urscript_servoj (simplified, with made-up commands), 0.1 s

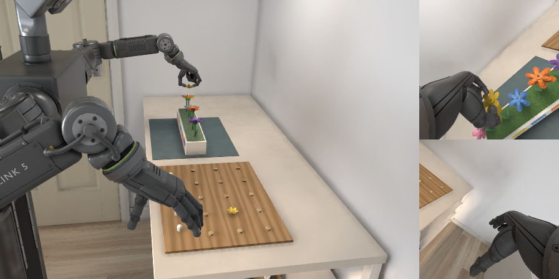R joints -63 72 91 125 88 -81 17, 360 -439 287, 0 0 -100, 100 0 0, 81, tips 13 -10 103, 18 89 104, 3 90 105, -11 90 102, -24 88 86. L joints 117 100 -110 95 86 -61 0, 437 561 200, 0 -1 -100, -100 -8 0, 16, tips 14 -19 91, 14 -58 92, 6 -38 55, -8 -35 50, -18 -34 45. Torso joints 722. Base. Camera 376 -924 661, 9 90 -42, 100 -8 4
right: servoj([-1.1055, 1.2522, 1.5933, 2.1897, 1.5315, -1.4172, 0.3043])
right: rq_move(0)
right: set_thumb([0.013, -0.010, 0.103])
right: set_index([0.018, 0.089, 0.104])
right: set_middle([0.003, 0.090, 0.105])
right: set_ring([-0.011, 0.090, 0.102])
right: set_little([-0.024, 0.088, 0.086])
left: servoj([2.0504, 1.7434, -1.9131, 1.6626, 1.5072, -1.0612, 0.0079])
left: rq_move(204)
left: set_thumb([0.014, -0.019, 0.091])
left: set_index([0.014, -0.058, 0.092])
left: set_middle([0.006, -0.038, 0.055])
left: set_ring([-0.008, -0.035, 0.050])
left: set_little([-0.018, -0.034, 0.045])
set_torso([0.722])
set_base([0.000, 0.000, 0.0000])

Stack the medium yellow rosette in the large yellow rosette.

left: servoj([2.0344, 1.7245, -1.9154, 1.5453, 1.5582, -1.0378, -0.1000])
left: rq_move(251)
left: set_thumb([0.014, -0.022, 0.090])
left: set_index([0.014, -0.053, 0.091])
left: set_middle([0.006, -0.037, 0.056])
left: set_ring([-0.009, -0.034, 0.050])
set_base([0.000, 0.000, -0.0001])
